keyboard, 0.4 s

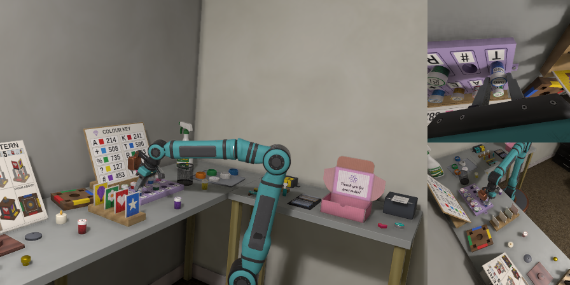R -325 598 1796, -42 89 17, -38 0 -93, 34. Camera 1609, 1 19 98, 100 -7 0

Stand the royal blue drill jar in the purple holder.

> f9 x6
